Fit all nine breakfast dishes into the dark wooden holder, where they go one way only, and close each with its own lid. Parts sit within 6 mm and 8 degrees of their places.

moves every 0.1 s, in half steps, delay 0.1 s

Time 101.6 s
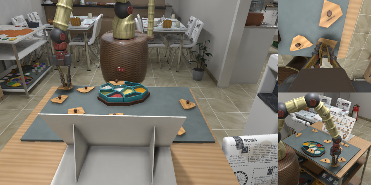C529 R394632515500600500401500486013e427473559

R576456494500488500500
R592474494500486500500
R602488493501486497500
R607494493501486497500
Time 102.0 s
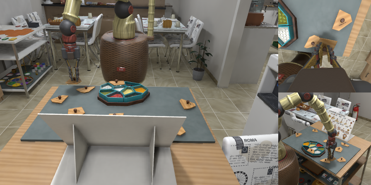C529 R409623514499600500402499478013e438465562

R607496493499484498500
R607496493499484498500
R604498492499486498500
R598498493499486498500
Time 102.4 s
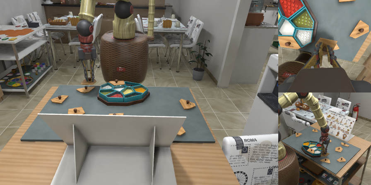C529 R432622512499600500405499468013e450462561

R583498495499488498500
R566498496501490497500
R548500498501492497500
R530502499
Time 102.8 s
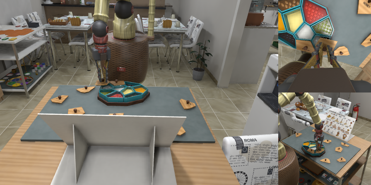C529 R450622510499600500409499459013e460461559

R515506500499498498500
R504510500
R501510502
R499506503
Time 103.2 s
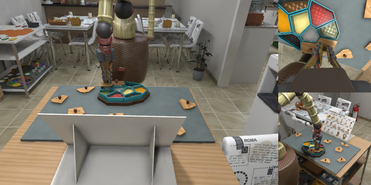C529 R454624510500600500410500457013e462462558

R499502503
hold
hold
hold
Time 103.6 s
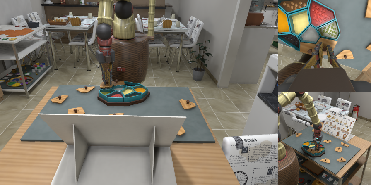C529 R454625510500600500410500457013e462463557

hold
hold
R496498502
R495498502
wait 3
R499498503
R499500503
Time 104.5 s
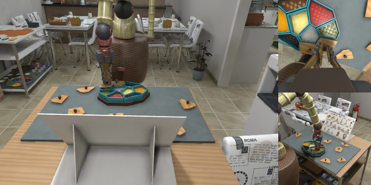C529 R454626510500600500410500457013e462463557

R499504503
R499506503
R499506503
R499506503
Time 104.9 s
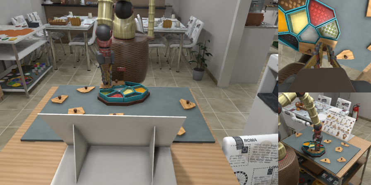C529 R454627510500600500410500457013e462464556

R499504503
R501502502
R501500502
hold
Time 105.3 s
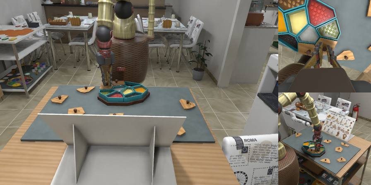C529 R454628510500600500410500457013e461465555

hold
R499500503500500500510
hold
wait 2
R499500503
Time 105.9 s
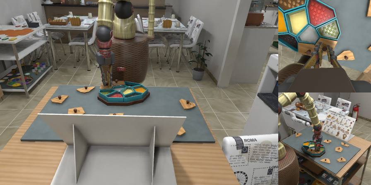C529 R454628510500600500410500457017e461465555

hold
R499496503
R499488503
R499476503
